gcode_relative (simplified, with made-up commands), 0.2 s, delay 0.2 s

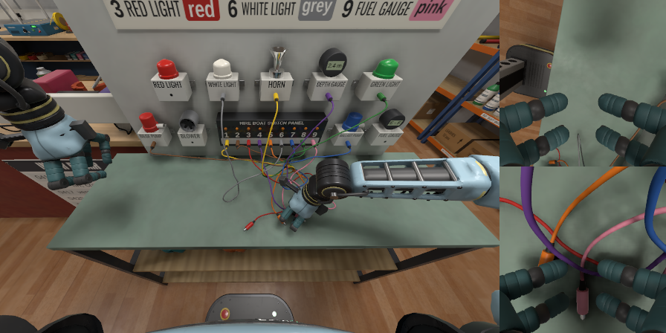R 377 -132 8, 14 20 -97, 81 -58 0, 25, tips 19 -20 109, 19 21 109, -19 21 109, -19 -21 109. L 362 327 221, 0 0 -100, 96 27 0, 25, tips 19 21 109, 19 -21 109, -19 -21 109, -19 21 109. Base. Head 0 48. Camera 131 1 502, 67 0 -74, 0 -100 0

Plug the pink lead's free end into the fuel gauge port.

T1 G91 G1 X0.2 Y0.2 Z-1.0 A0.0 B0.0 C0.0 S25.1
T2 G91 G1 X-0.3 Y0.3 Z0.0 A0.0 B0.0 C0.0 S25.7
